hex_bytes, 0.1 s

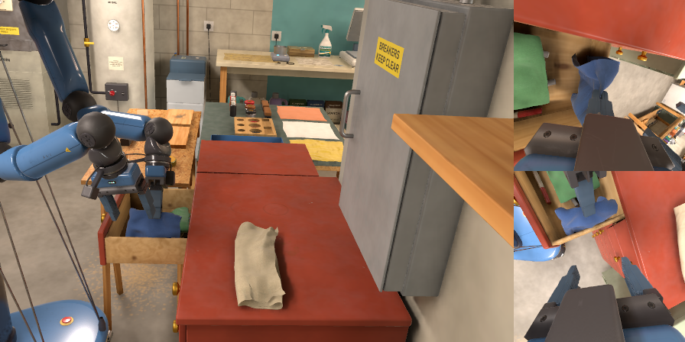R -254 533 944, 24 95 21, 97 -21 -14, 79. L -227 605 1067, 4 85 -53, 4 -53 -85, 3. Base. Camera 1530, 2 40 92, 100 -6 0

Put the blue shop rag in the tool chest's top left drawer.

8008008008008008002838007B57DF7DC7F4809FF1800800800
